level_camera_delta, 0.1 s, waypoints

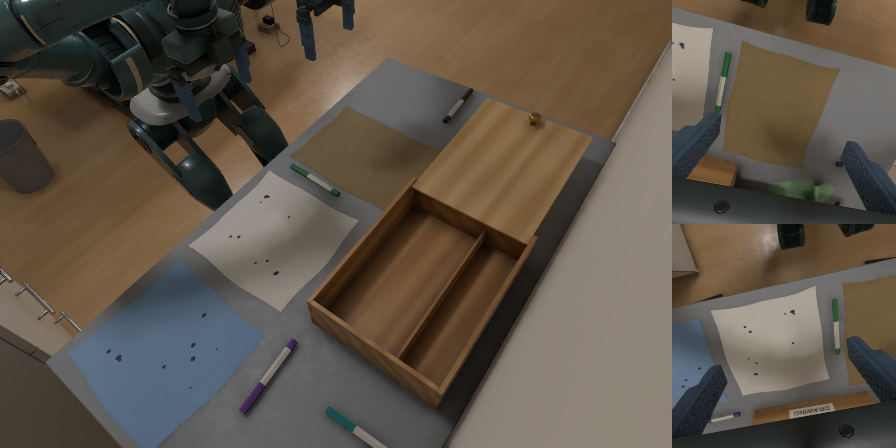R -224 462 622, 0 100 0, 60 0 80, 110. L -41 473 790, 0 100 0, 59 0 80, 110. Base. Camera 739, -5 80 59, 100 6 0

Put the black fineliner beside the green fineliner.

R500500501500500500500 L500500501500500500500 B519477497
